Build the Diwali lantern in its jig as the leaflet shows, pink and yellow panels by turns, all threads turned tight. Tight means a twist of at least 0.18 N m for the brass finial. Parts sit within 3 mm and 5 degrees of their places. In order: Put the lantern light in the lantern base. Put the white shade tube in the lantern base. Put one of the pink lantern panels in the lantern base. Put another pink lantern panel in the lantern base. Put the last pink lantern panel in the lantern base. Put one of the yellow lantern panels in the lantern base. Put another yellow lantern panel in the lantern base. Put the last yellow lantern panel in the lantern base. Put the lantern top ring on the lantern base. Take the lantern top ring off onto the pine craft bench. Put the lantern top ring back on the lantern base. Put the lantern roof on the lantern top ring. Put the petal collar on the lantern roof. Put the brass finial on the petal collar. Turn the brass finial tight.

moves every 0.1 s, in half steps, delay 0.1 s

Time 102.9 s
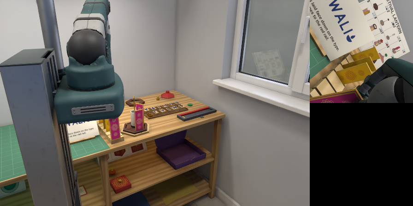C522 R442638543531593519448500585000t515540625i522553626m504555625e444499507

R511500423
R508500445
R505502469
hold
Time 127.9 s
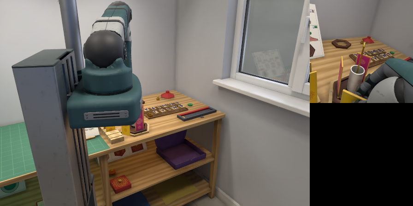C522 R457637564462588528550495586000t516540624i521554625m505554625e466508501

R505512600504500498500
R505514578
R506514553502500499500
R506508530
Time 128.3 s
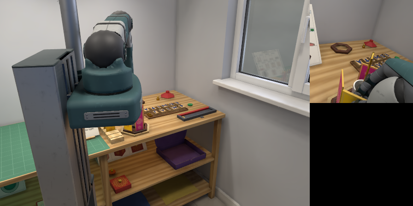C522 R458640579462588528550493586000t516540624i521554625m505554625e466515503

R507502519
R509500513499500498500
R508500512
R505500506
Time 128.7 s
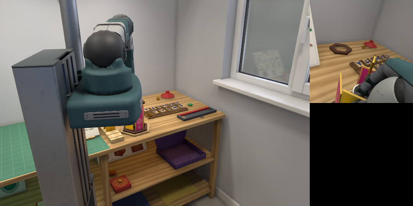C522 R459640583463588528550493587000t516540624i521554625m505554625e467518503

hold
hold
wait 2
R500500500503500501500
R500502500
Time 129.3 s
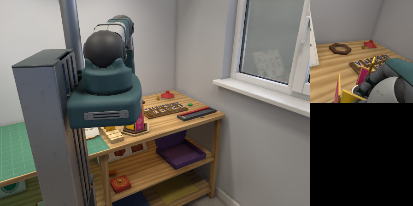C522 R459641584463589528550493586000t516540624i521554625m505554625e467519503

R502508499
R502510499500500500500
R500512500
R499512498
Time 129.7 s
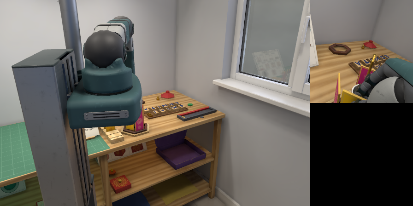C522 R460642584463588529550492586000t516540624i521554625m505554625e467520503

R499512498
R500510500
R500510500
R502510499t502514495
